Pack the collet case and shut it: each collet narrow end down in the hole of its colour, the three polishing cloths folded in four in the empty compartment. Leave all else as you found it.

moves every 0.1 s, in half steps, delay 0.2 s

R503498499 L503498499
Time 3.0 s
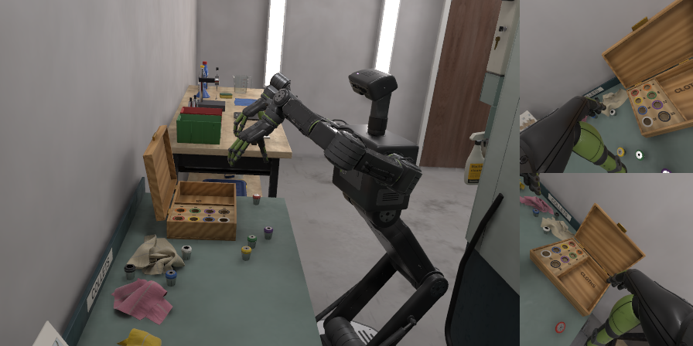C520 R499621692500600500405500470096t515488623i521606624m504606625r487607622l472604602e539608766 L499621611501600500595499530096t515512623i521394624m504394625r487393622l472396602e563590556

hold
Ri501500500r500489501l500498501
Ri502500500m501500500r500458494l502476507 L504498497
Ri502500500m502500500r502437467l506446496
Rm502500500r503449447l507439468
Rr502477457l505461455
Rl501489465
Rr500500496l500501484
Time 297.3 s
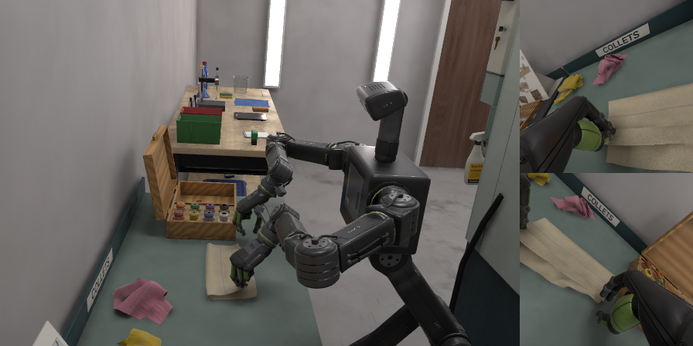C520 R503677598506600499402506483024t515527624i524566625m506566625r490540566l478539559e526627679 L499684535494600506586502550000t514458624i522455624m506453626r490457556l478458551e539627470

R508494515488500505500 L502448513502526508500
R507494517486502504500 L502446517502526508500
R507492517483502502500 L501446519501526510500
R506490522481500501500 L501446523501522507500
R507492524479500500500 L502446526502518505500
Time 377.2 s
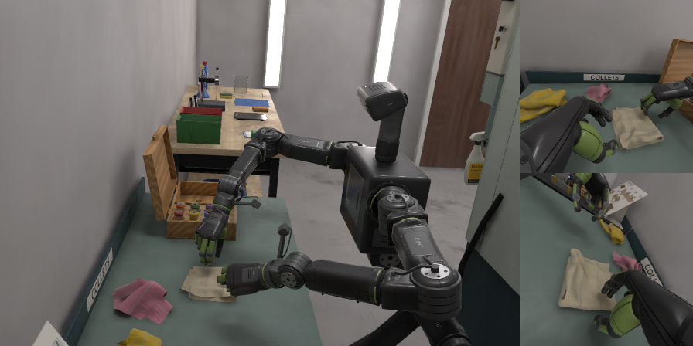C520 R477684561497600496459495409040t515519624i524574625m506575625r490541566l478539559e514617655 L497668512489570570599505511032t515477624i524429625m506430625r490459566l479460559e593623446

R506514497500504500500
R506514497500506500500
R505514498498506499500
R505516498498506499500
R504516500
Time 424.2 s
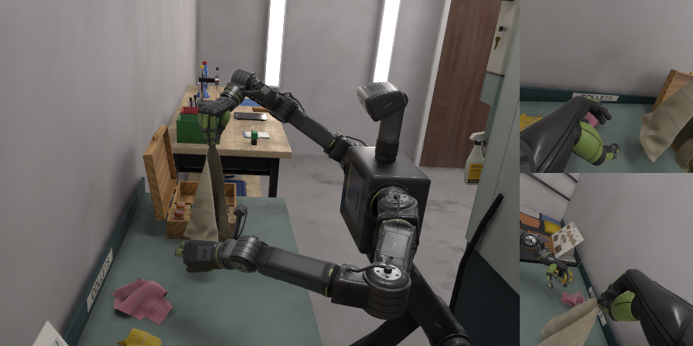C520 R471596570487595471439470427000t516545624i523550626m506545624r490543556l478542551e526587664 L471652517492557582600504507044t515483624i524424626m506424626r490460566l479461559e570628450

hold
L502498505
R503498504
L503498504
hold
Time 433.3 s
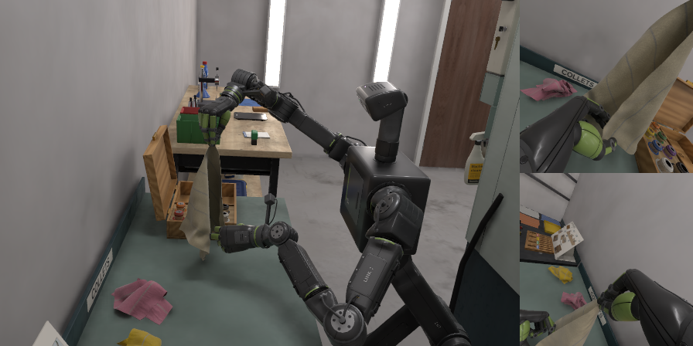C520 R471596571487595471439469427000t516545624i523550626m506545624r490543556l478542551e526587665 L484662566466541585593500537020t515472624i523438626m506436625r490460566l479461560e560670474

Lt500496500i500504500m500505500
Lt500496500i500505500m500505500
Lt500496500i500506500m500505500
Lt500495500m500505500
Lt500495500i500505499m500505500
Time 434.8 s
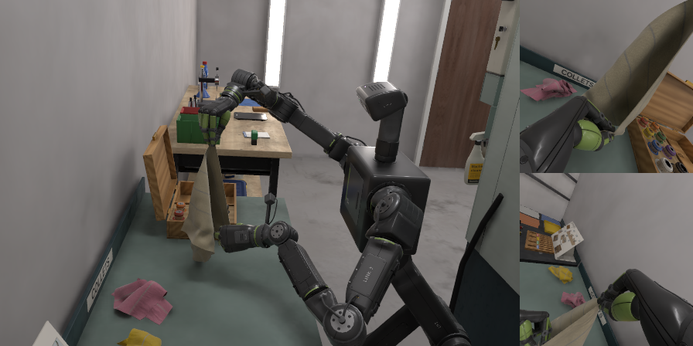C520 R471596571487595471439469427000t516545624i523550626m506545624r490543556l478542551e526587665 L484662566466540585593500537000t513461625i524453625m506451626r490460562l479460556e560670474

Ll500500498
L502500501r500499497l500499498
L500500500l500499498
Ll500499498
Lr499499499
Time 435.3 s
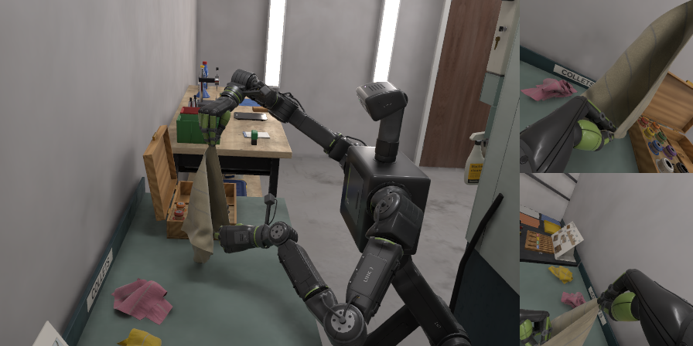C520 R471596571487595471439469427000t516545624i523550626m506545624r490543556l478542551e526587665 L484662566466540585593500537000t513460625i524454624m506451626r491459558l479460553e560670473

L501500498r499499499l500499499
hold
Lr500499499
hold
Lr500499499
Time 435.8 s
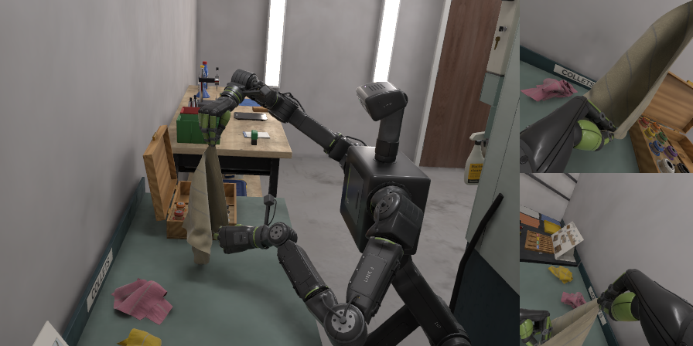C520 R471596571487595471439469427000t516545624i523550626m506545624r490543556l478542551e526587665 L483662566466540585593500537000t513460625i524454624m506451626r490458557l478458551e561670473

hold
hold
hold
hold
hold
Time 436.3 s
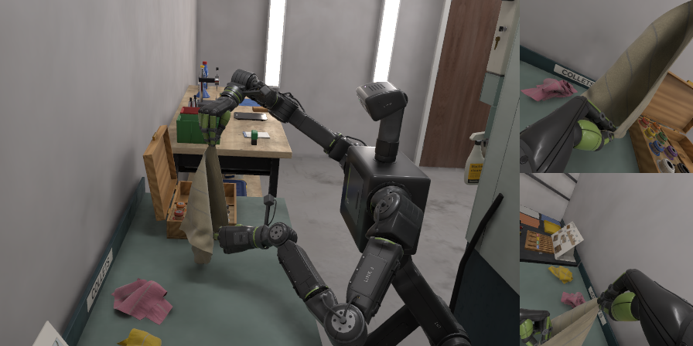C520 R471596571487595471439469427000t516545624i523550626m506545624r490543556l478542551e526587665 L483662566466540585593500537000t513460625i524454624m506451626r490457556l478458551e561670473

hold
hold
hold
hold
hold
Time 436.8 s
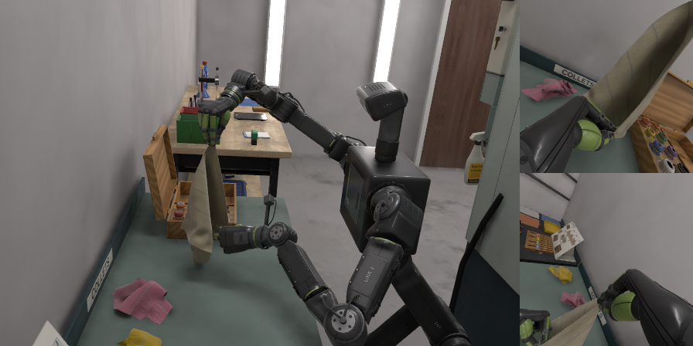C520 R471596571487595471439469427000t516545624i523550626m506545624r490543556l478542551e526587665 L483662566466540585593500537000t513460625i524454624m506451626r490457556l478458551e561670473

hold
hold
hold
hold
hold
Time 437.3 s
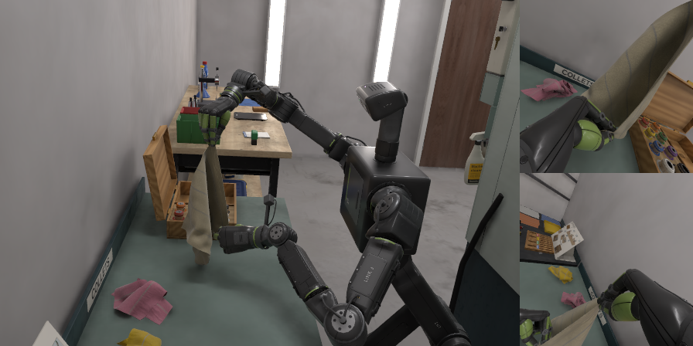C520 R471596571487595471439469427000t516545624i523550626m506545624r490543556l478542551e526587665 L483662566466540585593500537000t513460625i524454624m506451626r490457556l478458551e561670473

hold
hold
hold
hold
hold
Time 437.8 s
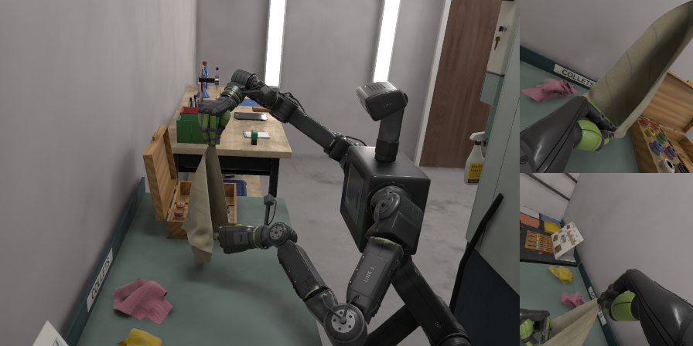C520 R471596571487595471439469427000t516545624i523550626m506545624r490543556l478542551e526587665 L483662566466540585593500537000t513460625i524454624m506451626r490457556l478458551e561670473

hold
hold
hold
R503498506500502500500 L501494494496502500500
R501498512499504497500 L500490487490506497500
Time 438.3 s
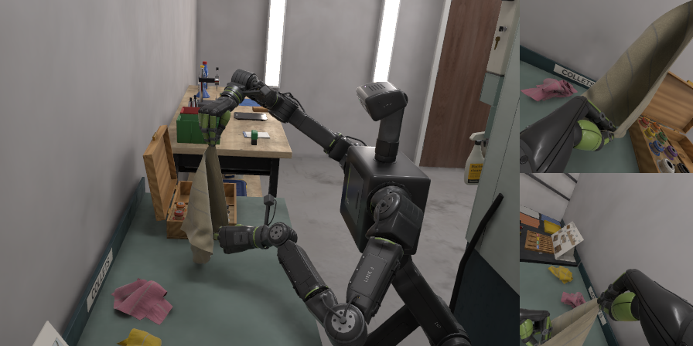C520 R471596571487595471439469427000t516545624i523550626m506545624r490543556l478542551e526587665 L483662566466540585593500537000t513460625i524454624m506451626r490457556l478458551e561670473

R501498514500506496500 L501486482488506496500
R500500516500506496500 L500484479488506496500
R499500518502508496500 L499482477488508496500
R498502520503508495500 L497480476486508497500
R498502520501508494500e508494507 L496476473484510496500i494514493
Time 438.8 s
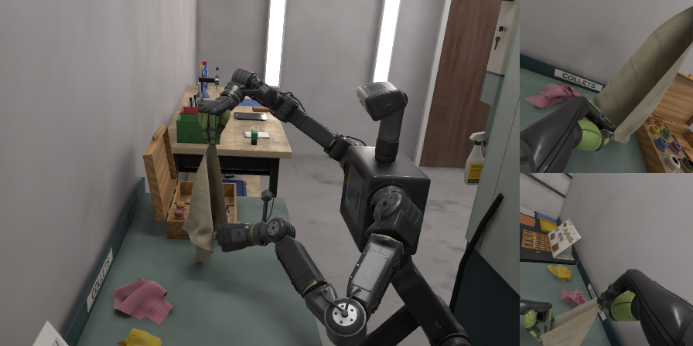C520 R471596575489595472434472430000t516545624i523550626m506545624r490543556l478542551e527587666 L483660560472550582595500532000t513460625i524454624m506451626r490457556l478458551e559661467

R497502523501508494500 L495474472485510494500
R496500525501510494500 L493468471482510495500
R493502526499512493500 L491464470480510496500
R492502527499516493500 L489456467477510497500
R491502529500518491500 L485450465474512497500
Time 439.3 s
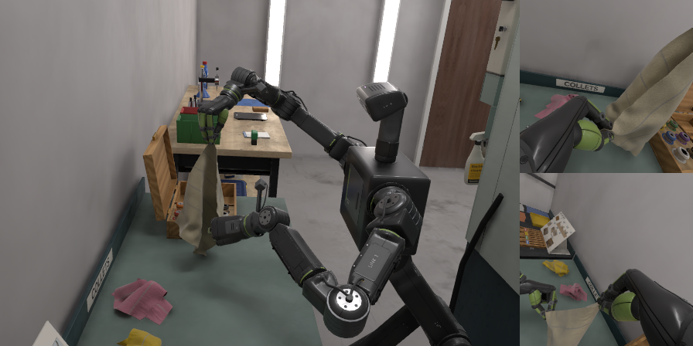C520 R470597580492596474427476436000t516545624i523550626m506545624r490543556l478542551e529586668 L481654553481562576597500524000t513460625i524454624m506451626r490457556l478458551e557650463

R489502528500518491500 L481446464471512498500
R487504529500518491500 L478444465471512498500
R487506527499518493500 L478442470471512498500
R487510527499520493500 L477438471471512498500
R487516525499520493500 L477438476470510500500
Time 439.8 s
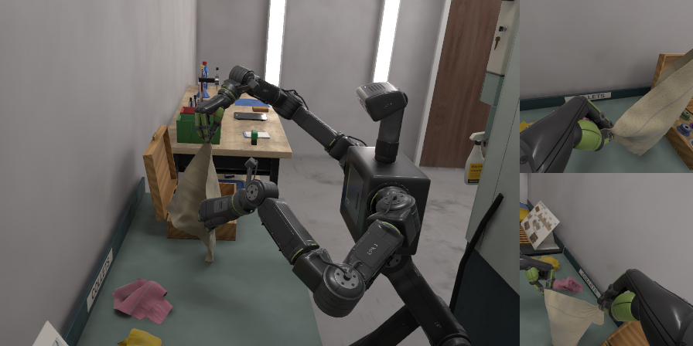C520 R466599588496597474415483450000t516545624i523550626m506545624r490543556l478542551e531585671 L475640542491581558599503511000t513460625i524454624m506451626r490457556l478458551e549634463

R489518521499518493500 L475440479469510503500t506466483
R488520518499518493500 L476442482469510503500
R487520516498518495500 L476444485469510503500
R489520512498516495500 L478450490470508502500
R490520510498516495500 L480454491471508503500
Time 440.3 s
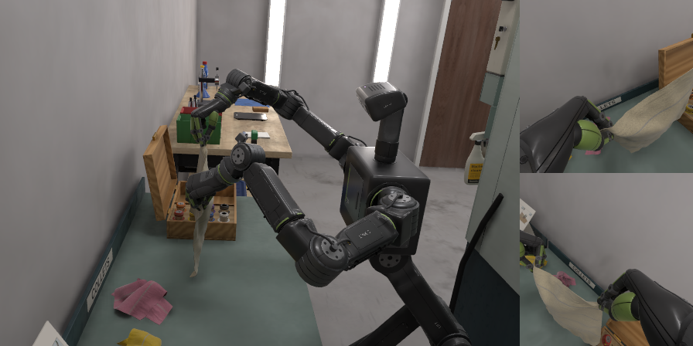C520 R462604593497597474407488466000t516545624i523550626m506545624r490543556l478542551e531586672 L468625535494594533600506499000t513460625i524454624m506451626r490457556l478458551e539621470

R491520509498514495500 L483462493476506503500
R490516506497510496500 L487470495480504503500
R491514504499508497500 L489476499483504502500
R492512502498506499500 L491478500486504501500
R492512502498504499500 L493482501487502502500
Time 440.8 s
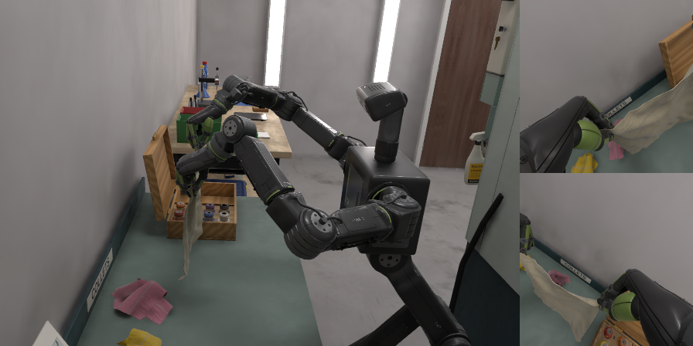C520 R458610595499596473403492477000t516545624i523551626m506545624r490543556l478542551e530587672 L463616533494599512599507492000t513460625i524454624m506451626r490457556l478458551e534611477

R492510502500504500500 L495486502487502502500
R493508501500504500500e497496494 L496486500487502502500
R496506500498504499500 L497488501490502501500
hold
R502500501
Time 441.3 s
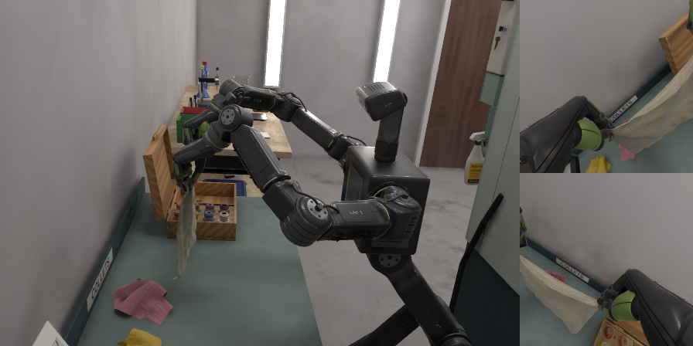C520 R456613596498596472402493481000t516545624i523551626m506545624r490543556l478542551e530587672 L461612532493600501599507489000t513460625i524454624m506451626r490457556l478458551e532606481

L503498499
hold
hold
hold
R503498499
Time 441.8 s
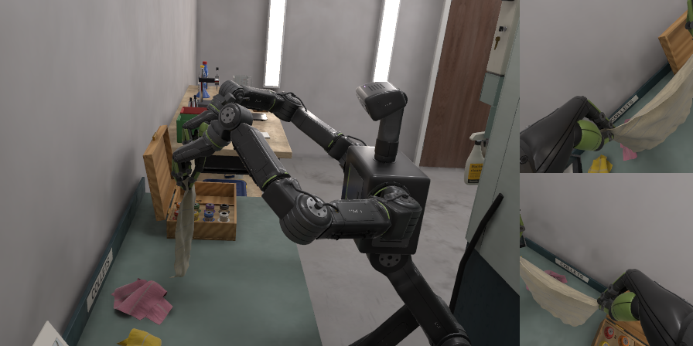C520 R456613596498596471402493482000t516545624i523551626m506545624r490543556l478542551e530587672 L460612532493600501599507489000t513460625i524454624m506451626r490457556l478458551e532606481

hold
hold
hold
hold
hold
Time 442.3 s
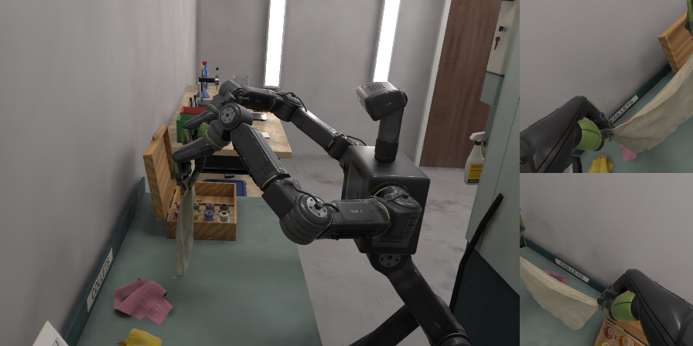C520 R455613595498596471402493482000t516545624i523551626m506545624r490543556l478542551e530587671 L460612532493600501599507489000t513460625i524454624m506451626r490457556l478458551e532606481

hold
hold
hold
hold
hold
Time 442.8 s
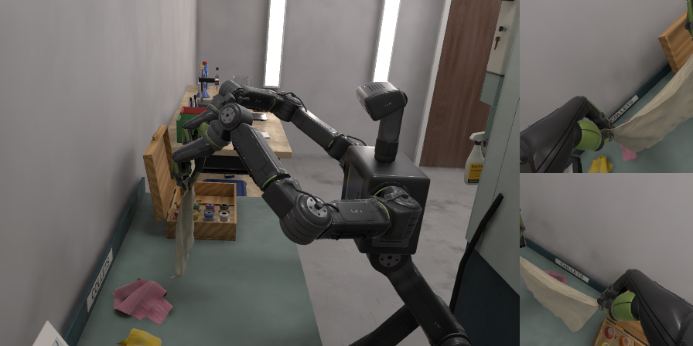C520 R456613595498596471402493482000t516545624i523551626m506545624r490543556l478542551e530587671 L460612532493600501599507489000t513460625i524454624m506451626r490457556l478458551e532606481

hold
hold
hold
hold
hold
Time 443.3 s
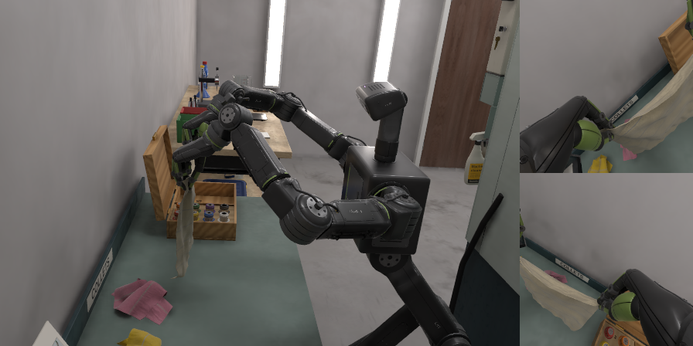C520 R456613595498596471402493482000t516545624i523551626m506545624r490543556l478542551e530587671 L460612532493600501599507489000t513460625i524454624m506451626r490457556l478458551e532606481

hold
hold
hold
hold
hold
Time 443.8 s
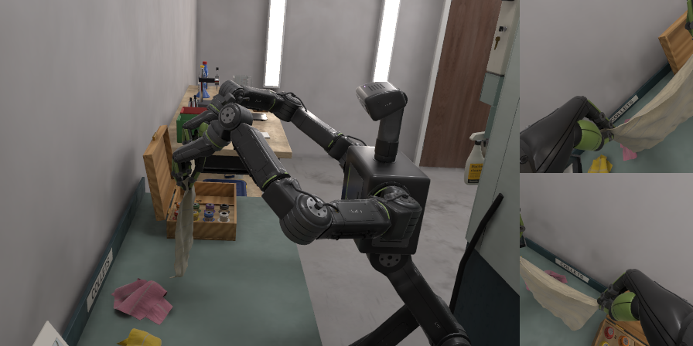C520 R456613595498596471402493482000t516545624i523551626m506545624r490543556l478542551e530587671 L460612532493600501599507489000t513460625i524454624m506451626r490457556l478458551e532606481

R506510494503500499500 L503512495
R507522488 L507530488
R509530484504500500500 L508542481
R510530485 L510544482
R517534489504500502500 L518544487
R526534494 L527542492
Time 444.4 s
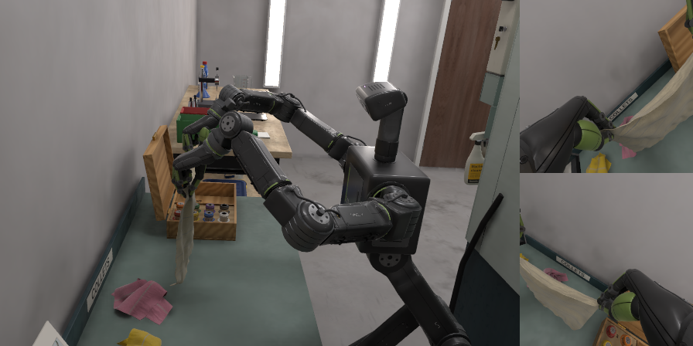C520 R456617593499596473402494481000t516545624i523551626m506545624r490543556l478542551e529588671 L461618530493600501599507489000t513460625i524454624m506451626r490457556l478458551e534610478

R536532497 L535536498
R542532502 L542530502
R543530505 L544528503
R544530503 L544530503
R544530503503500499500 L544530503
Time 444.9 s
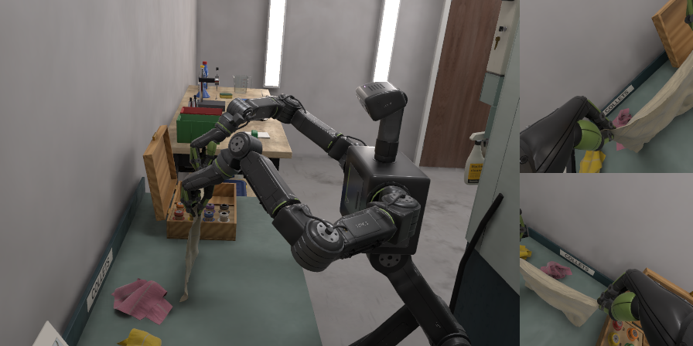C520 R465628592498597475402493481000t516545624i523551626m506545624r490543556l478542551e531590676 L470630528492600501599508489000t513460625i524454624m506451626r490457556l478458551e540618469

R544530503 L543530505
R544530503504500500500e509498512 L543530505
R543532505 L544530503
R542530502503500499500 L544532503
R542532502504500500500 L541532504
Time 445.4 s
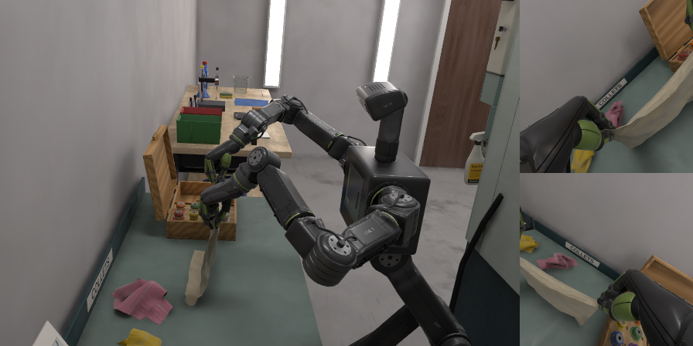C520 R476637592498597477402493481000t516545624i523551626m506545624r490543556l478542551e533591680 L481639529492600501599508489000t513460625i524454624m506451626r490457556l478458551e546622464

R539534503 L538534505
R537536504 L537536504
R537538504503500499500 L537536504
R537538504 L537536504
R537536504503500499500 L538536502
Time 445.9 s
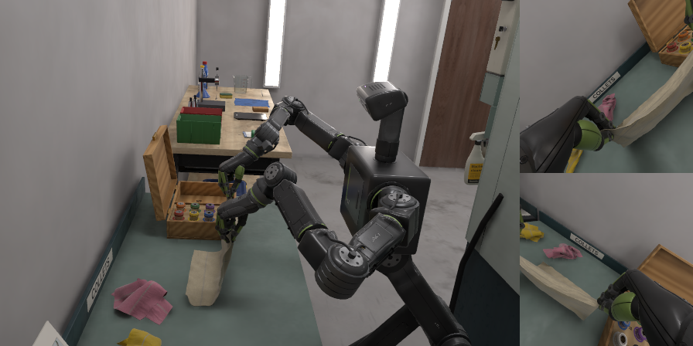C520 R487646593498598479402493481000t516545624i523551626m506545624r490543556l478542551e534594683 L492649529493600501599508489000t513460625i524454624m506451626r490457556l478458551e552626459

R538536502 L538538502
R536538501503500499500e496508500 L537538504
R532538504e496506498 L532536504
R515538501503500499500 L517536502
R496538500503500499500 L497536501
